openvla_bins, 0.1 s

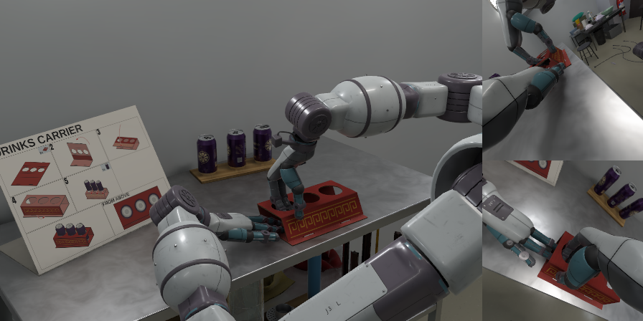R 126 125 1475, 23 97 6, -51 7 86, 23, tips 21 38 152, 30 81 154, 6 81 154. L 6 243 1465, 22 83 51, -76 47 -45, 35, tips 73 -128 92, 37 -176 121, 6 -190 125. Base. Camera 1530, -2 -93 -37

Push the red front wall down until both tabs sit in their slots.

128 127 127 121 130 124 60 128 128 128 128 128 128 128 128 128 128 128 128 128 128 128 43 128 128 128 128 128 128 128 128 128 128 128 128
